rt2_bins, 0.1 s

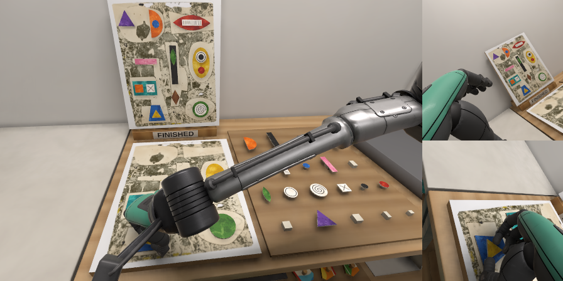R 382 64 27, -1 -1 -100, 73 69 -1, 12, tips 18 27 107, 18 65 108, 6 44 67, -10 42 59, -21 41 54. L 355 362 304, 49 -45 -75, -72 26 -64, 96, tips 15 12 123, 21 -106 124, 4 -106 125, -13 -107 122, -28 -104 102. Base. Head -9 26. Camera 167 -14 420, 80 -14 -58, -15 -99 3

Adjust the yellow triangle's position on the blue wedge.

0 129 128 130 128 127 137 255 128 128 128 128 128 128 128 128 128 128 128 128 128 128 128 128 128 128 128 128 128 0 128 128 128 128 128 128 128 128 128 128 128 128 128 128 128 128 128 128 128 128
